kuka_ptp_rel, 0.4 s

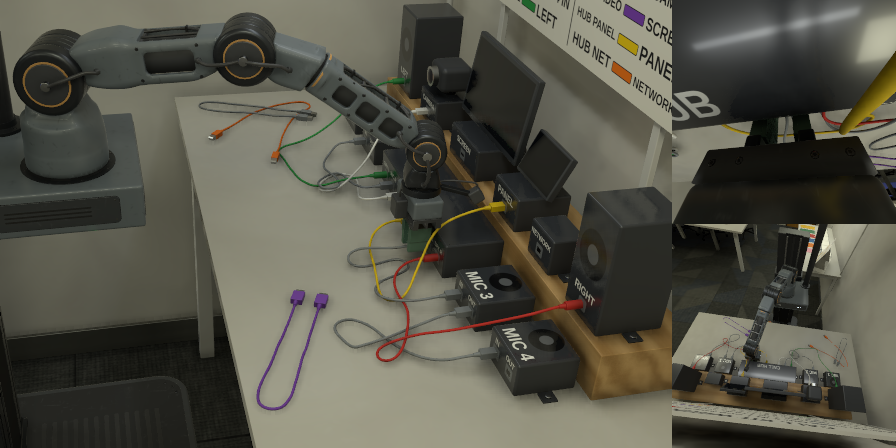R joints 16 74 50 -1 57 -15, 647 -165 36, -1 -1 -100, 0 -100 1, 20. Torso joints 541. Base. Camera 131 -1450 889, 24 82 -51, 97 -25 4

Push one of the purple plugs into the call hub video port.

PTP_REL {A1 0.12, A2 -1.12, A3 1.00, A4 0.00, A5 0.11, A6 -0.12}
GRIP(24.8)
SET_base({forward -0.3, left 0.0, turn_left 0.01})
